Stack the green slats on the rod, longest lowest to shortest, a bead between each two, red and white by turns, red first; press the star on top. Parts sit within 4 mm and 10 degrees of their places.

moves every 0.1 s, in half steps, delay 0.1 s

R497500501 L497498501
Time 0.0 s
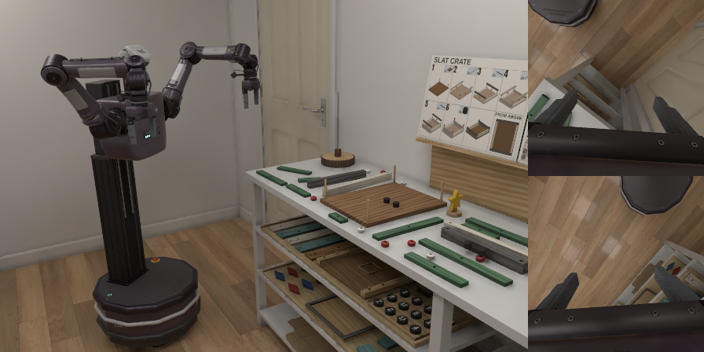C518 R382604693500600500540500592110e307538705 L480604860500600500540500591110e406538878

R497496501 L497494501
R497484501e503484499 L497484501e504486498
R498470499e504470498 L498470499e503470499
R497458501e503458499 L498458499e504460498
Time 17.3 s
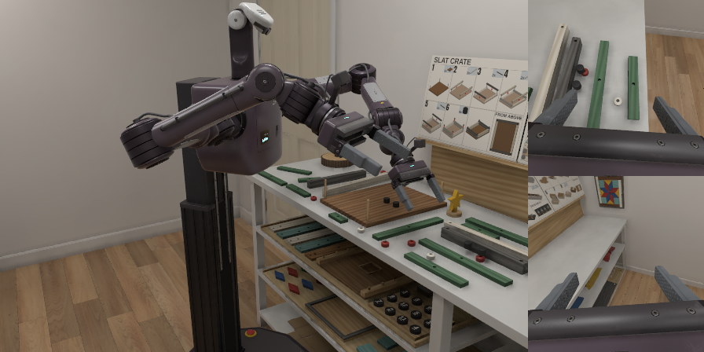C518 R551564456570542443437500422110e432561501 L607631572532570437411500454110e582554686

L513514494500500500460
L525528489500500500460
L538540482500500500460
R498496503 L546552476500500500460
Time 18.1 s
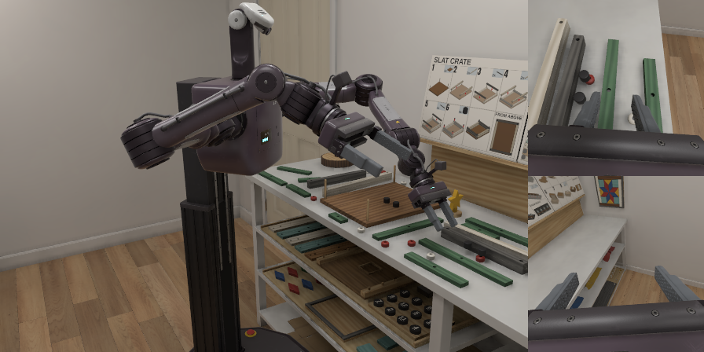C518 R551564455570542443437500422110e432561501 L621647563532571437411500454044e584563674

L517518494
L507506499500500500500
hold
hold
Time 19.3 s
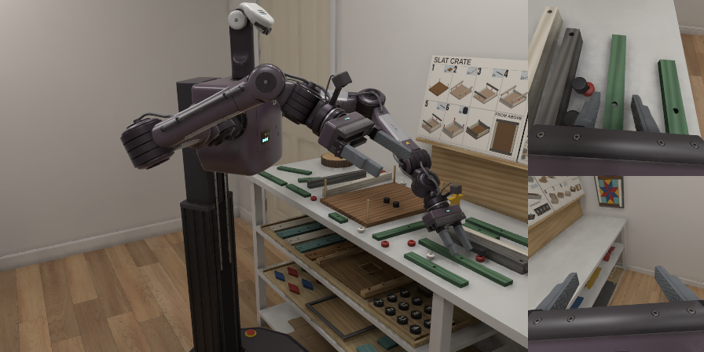C518 R551564455570542443437500422110e432561501 L629662554532571437411500455044e583573661

L500520500
L500508504
hold
hold
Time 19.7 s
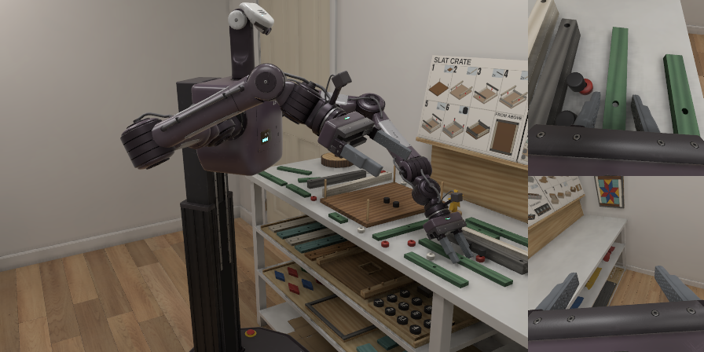C518 R551564455570542443437500422110e432561501 L629666554532571437411500455044e582577659

L499498502501500498460
L499498502501500498460
L499498502500500500460
hold
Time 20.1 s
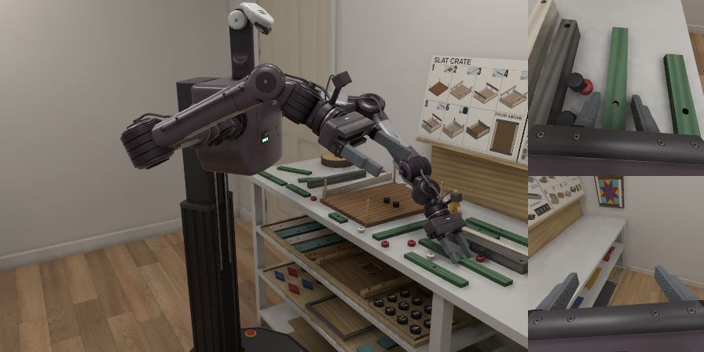C518 R551564455570542443437500422110e432561501 L629666554532571437411500455044e582577658

hold
L498498503498500499467
hold
L498500503500500500500
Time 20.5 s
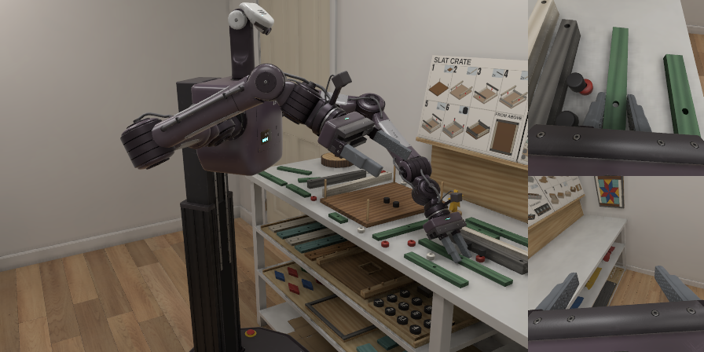C518 R551564455570542443437500422110e432561501 L629666554532571437411500455029e582577659

hold
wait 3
L499484502
L498468503e504480498
L502440505e505462512
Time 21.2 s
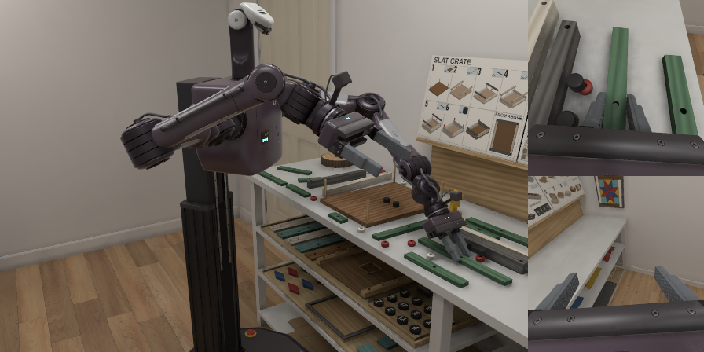C518 R551564455570542443437500422110e432561501 L629664554532571437411500455029e582576659

L502418513e507454525
L508406530500504500500e508446539
L514408549500506500500e503444555
L518412561499506502500
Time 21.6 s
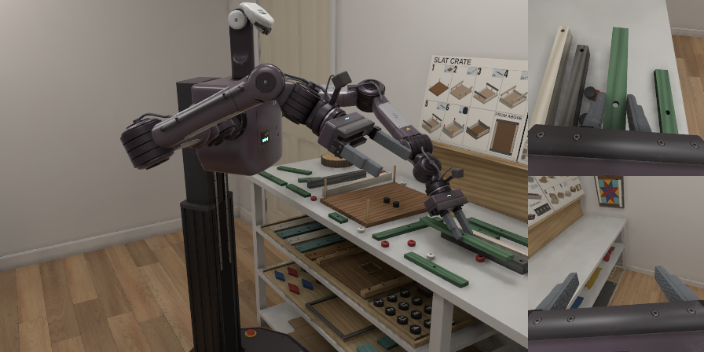C518 R551564455570542443437500422110e432561501 L630647558532571437410501456029e584566665

L517418567499506502500
L519418568500508500500
L519418568500508500500
L519418568500508500500
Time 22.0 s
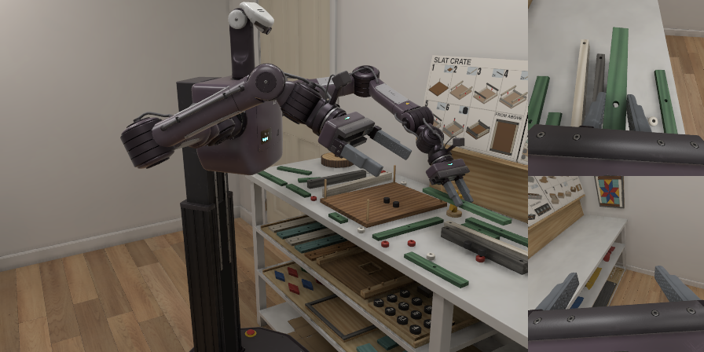C518 R551564456570542443437500422110e432560501 L635628572528570435408500460029e583556681

L519418568500508500500
L521418569500506500500
L521418569500506500500
L521418569500508500500e479470534
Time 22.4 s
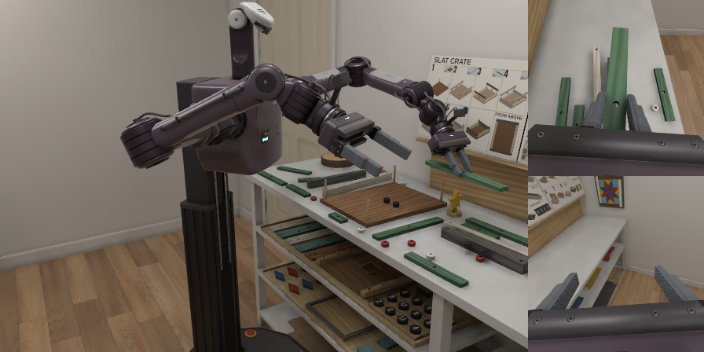C518 R551564455570542443437500422110e432560501 L639611587525570434406501465029e579549694

L521418569499508502500e479470529
L521418569502506501500
L519418568502506501500
L519418568500508500500
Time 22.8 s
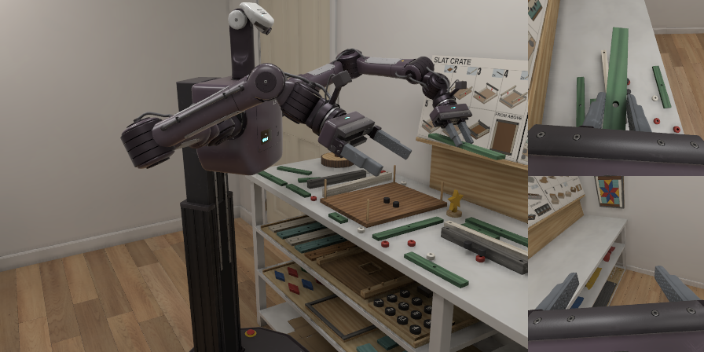C518 R551564456570542443437500422110e432560501 L643593602521571433405500470029e574543702

L519420568500508500500
L519424564500506500500
L516432557500506500500
L511450541
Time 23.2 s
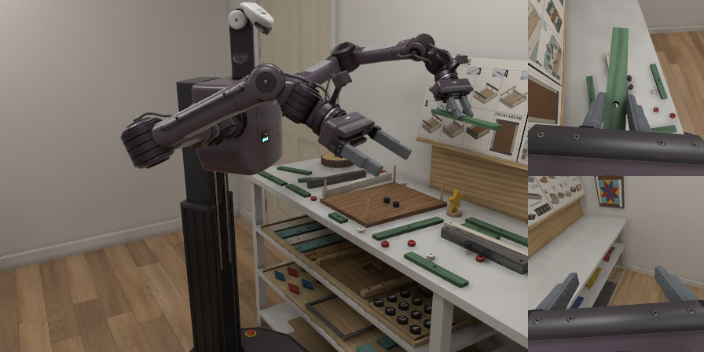C518 R551564456570542443437500422110e432560501 L647576616517570431403500475029e570537706

L506466526500502500500
L502484513
L500494504
hold
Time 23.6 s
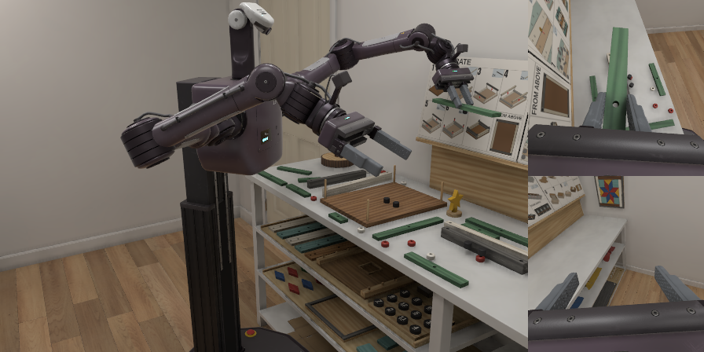C518 R551564456570542443437500422110e432560501 L649570621516571431403500477029e568534705

hold
B500500501
B496503509
B490509523
B483515539
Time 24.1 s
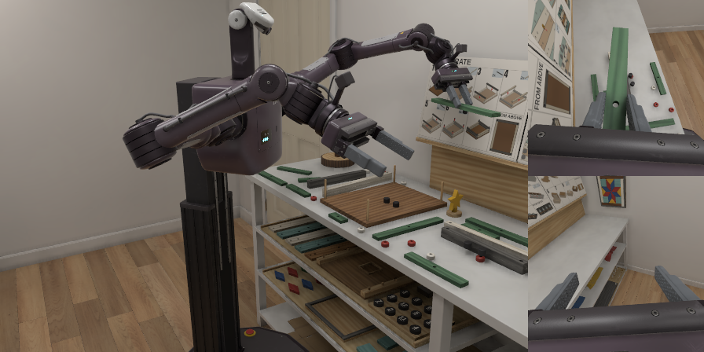C518 R554565457571542444438500421110e433560501 L649571624517571432403500475029e567534707

B477519552
B472522562
B469524567
B469524568
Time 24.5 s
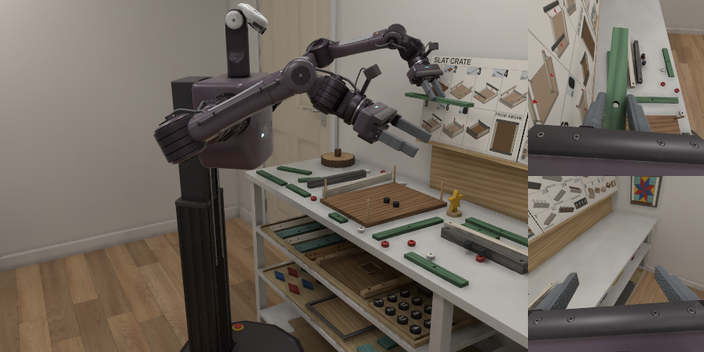C518 R575563488580542457452500412110e447561508 L641570668529570435409500459029e549534732

B471522564
B475519557
B480516546
B486511532
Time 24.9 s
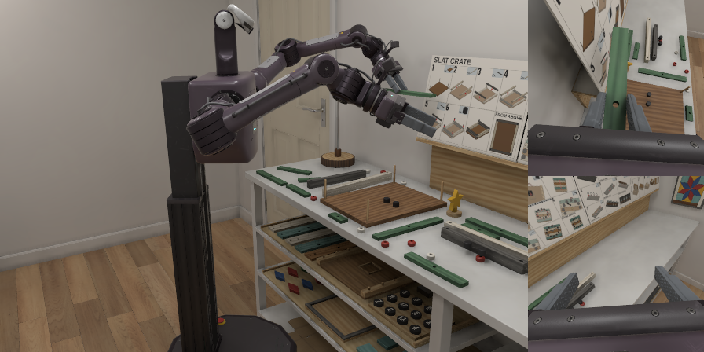C518 R592563524586542472470500405110e463560520 L623570714540570441418500443029e520534760

B493506516
B497504509
B496509517
B492518534
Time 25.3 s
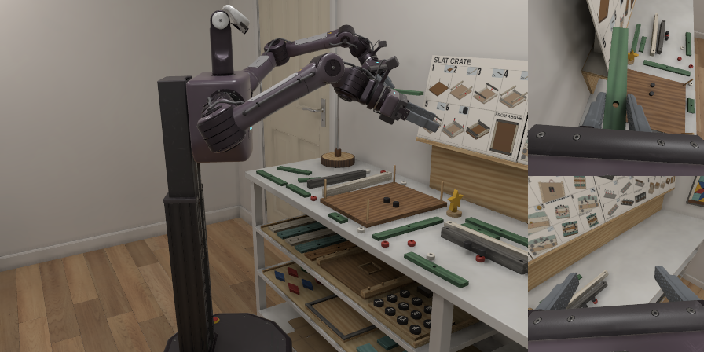C518 R597564534588542477475500403110e469560526 L617570725543571444421500439029e510534768

B487526549
B483532560
B480535566
B480535568
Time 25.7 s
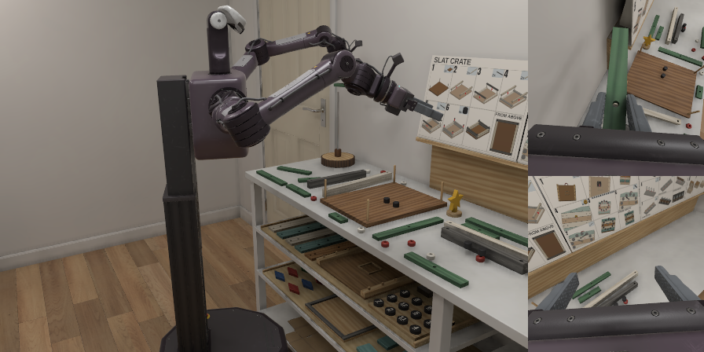C518 R608563572590542491491500400110e482560540 L598571764552571451432500427029e488534786

B481533565
B484530558
B487524547
B491517533
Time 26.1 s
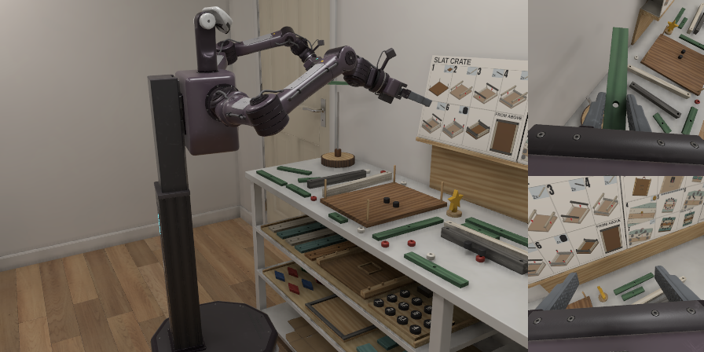C518 R613563618590542508509500400110e496561563 L567570804560570462447500415029e454534806

B495509518
hold
hold
hold
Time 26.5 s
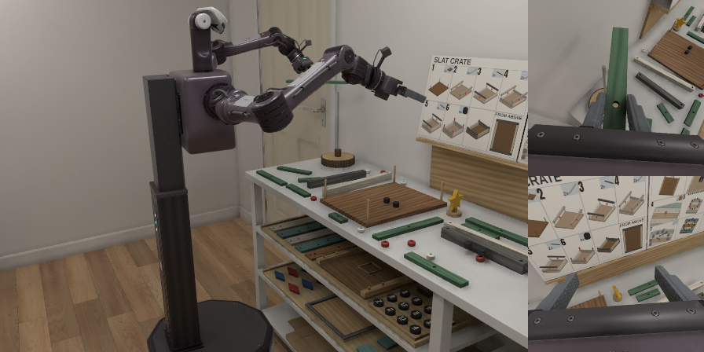C518 R613564629590542513514500401110e500560572 L559570813562570465451500413029e443534811

hold
hold
hold
hold
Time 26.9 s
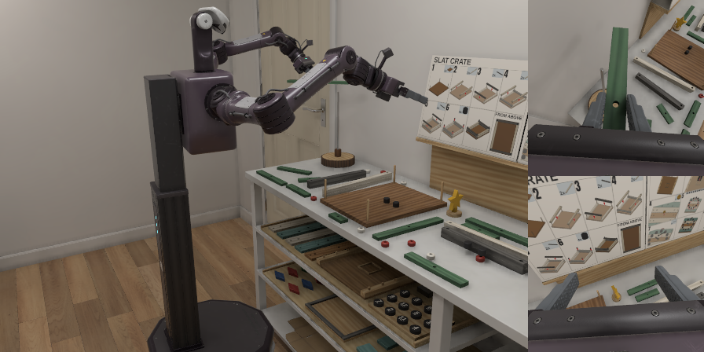C518 R614564628590542513514500401110e500560571 L559570812562571465451500413029e443534810

hold
hold
hold
L503502499500498500500
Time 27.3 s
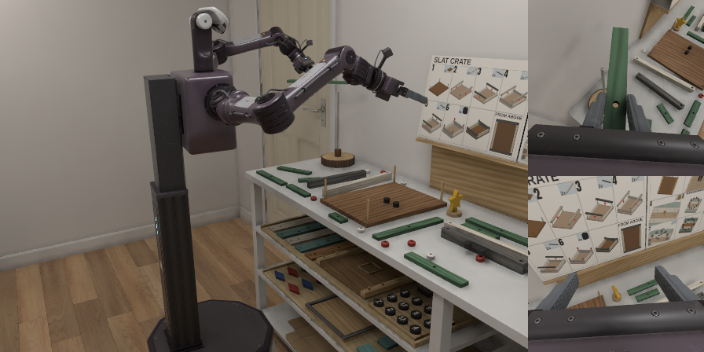C518 R614564628590542513514500401110e500560571 L559570812562571465451500413029e443534810

L509506500500496500500
L521512500500492500500
L529516498500490500500
L524514498501490498500
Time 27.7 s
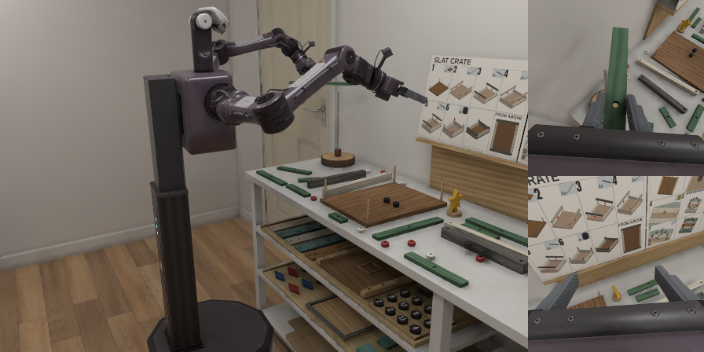C518 R614564628590542513514500401110e500560571 L563573812563571468455500411029e445535810

L514508499501492498500
L504500500
hold
hold
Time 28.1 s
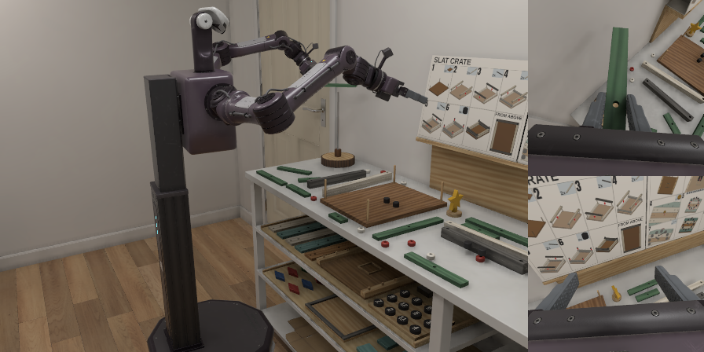C518 R614564628590542513514500401110e500560571 L567574812565571471459500409029e447536810

hold
L504502489
L508504477
L511506472
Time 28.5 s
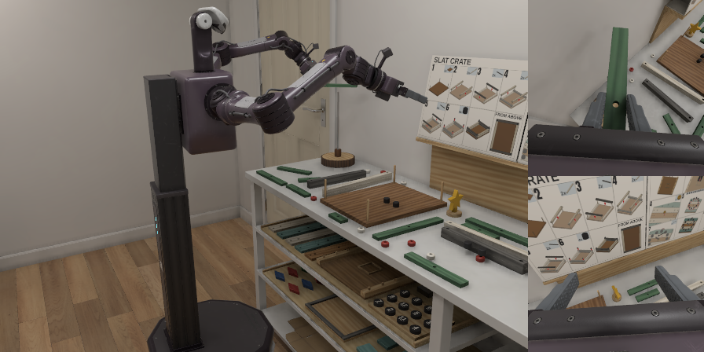C518 R614564628590542513514500401110e500560571 L567575811565571471459500409029e447536810

L510504474
L504500484
hold
hold
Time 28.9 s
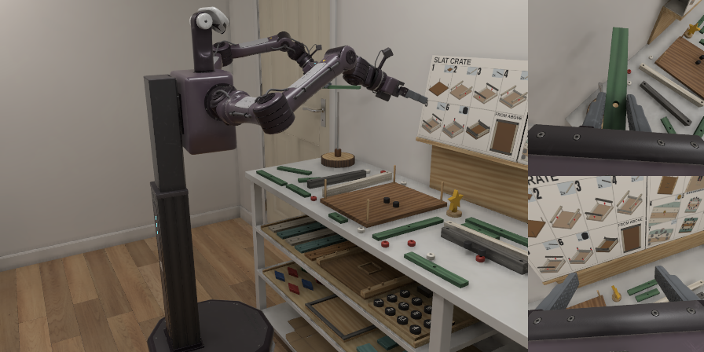C518 R614564628590542513514500401110e500560571 L570576806564571471459500409029e449536810

hold
L508502502
L523506504
L542510508
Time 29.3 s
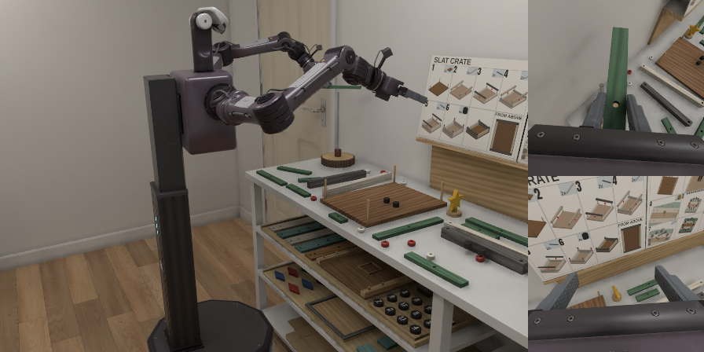C518 R613564628590542513514500401110e500560571 L571576807565571471459500409029e450536809

L552512509
L544512507500500500500
L528508504
L510504503
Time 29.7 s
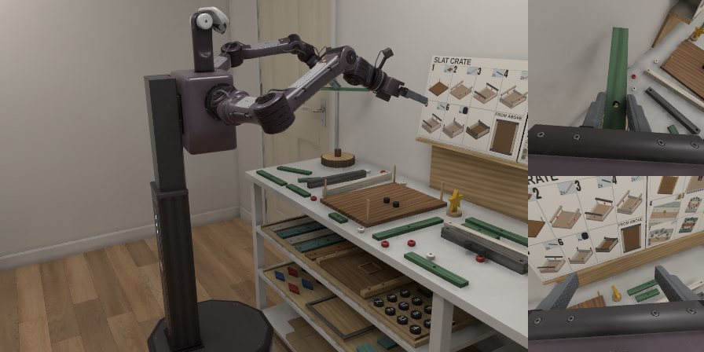C518 R614564628590542513514500401110e500560571 L582579808564571470458500409029e461536805

L499508502
L495512502
L496516502
L497526501
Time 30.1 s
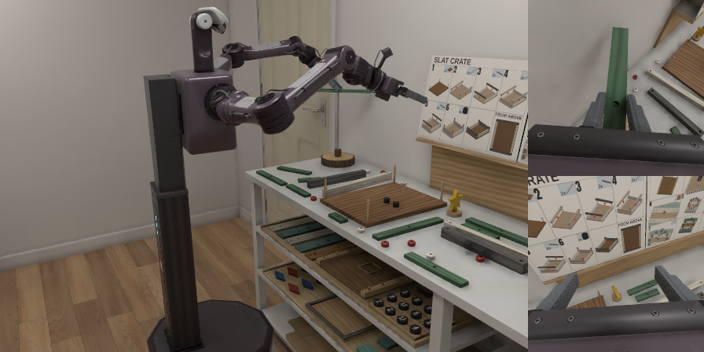C518 R614564628590542513514500401110e499561571 L582581808564571471458500409029e462538804

L497534501
L497538501
L496542500
L496564500
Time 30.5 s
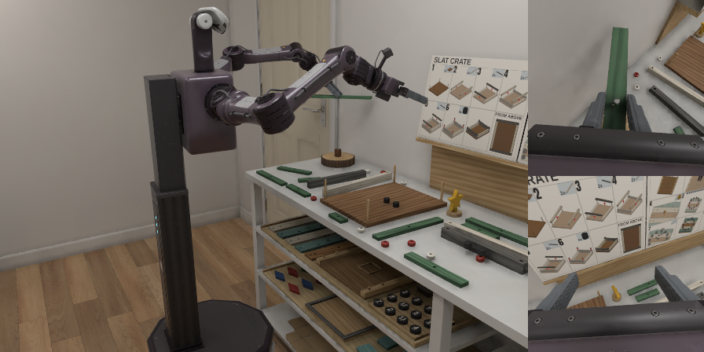C518 R614564628590542513514500401110e500560571 L583589808564571471458500409029e462541806

L497586501
L497598501
L497598501
L496596500
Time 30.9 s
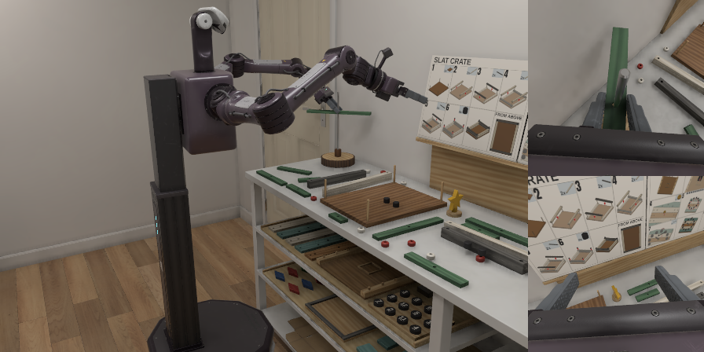C518 R614564628590542513514500401110e500561571 L583608808564571471458500409029e462549808

L496598500
L496598500
L497596501
L498588499
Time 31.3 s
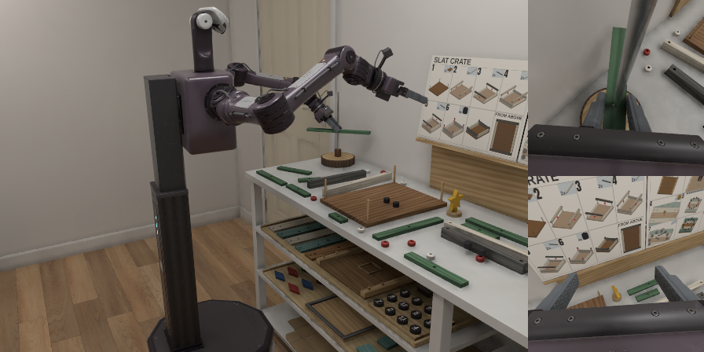C518 R614564628590542513514500401110e500561571 L582631808564571470458500409029e464559809

L496578500
L496556500
L498532499
L497516501
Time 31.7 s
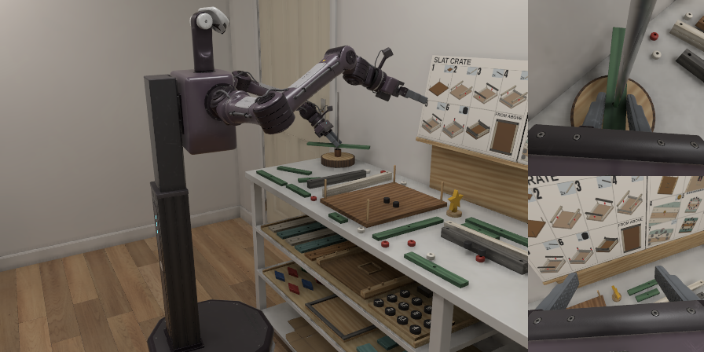C518 R614564628590542513514500401110e500561571 L583646808564571471458500409029e467568808

L496508500500500500515
L496506500
hold
L497500501
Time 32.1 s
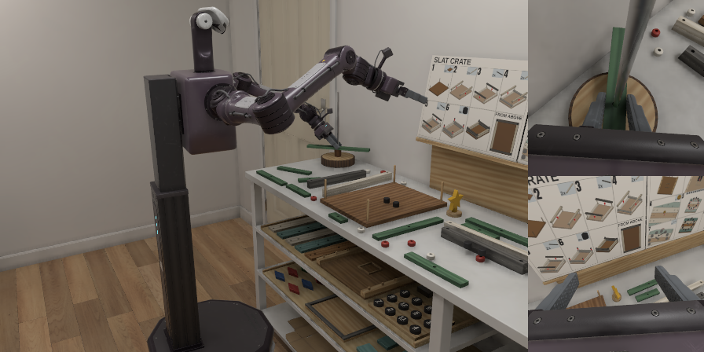C518 R614564628590542513514500401110e500561571 L582648808564571471458500409029e468569807

hold
hold
hold
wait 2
R495512497499498502460 L489490503
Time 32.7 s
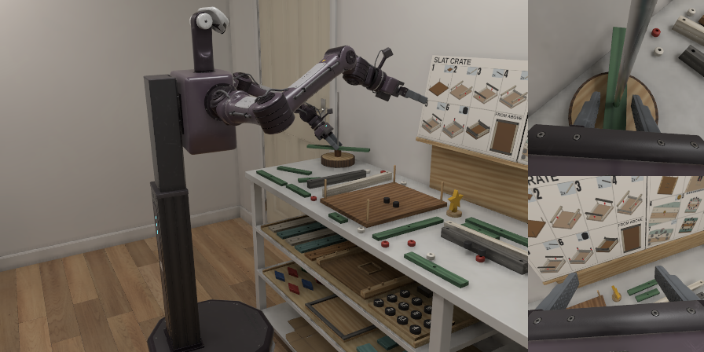C518 R614564628590542513514500401110e500561571 L582648808564571471458500409044e468570807

R492530493500496504460 L476480510
R488558489499494506460 L457464519
R484582484498492508460 L443452520500502500500
R482598478499490511460 L441456503500504500500e449466524
